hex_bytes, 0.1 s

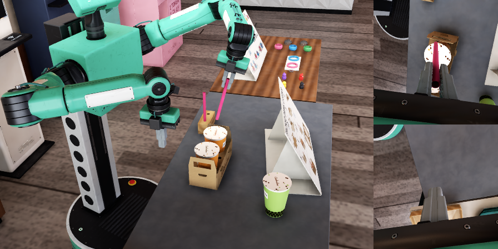R -110 720 1018, -1 100 1, 95 1 -32, 0. L 116 703 1354, -22 97 8, 92 24 -32, 11. Base. Camera 1028, -3 54 84, 100 5 0

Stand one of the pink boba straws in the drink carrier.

800800800800800800FFF70B8A07E4848801806EBD800800800
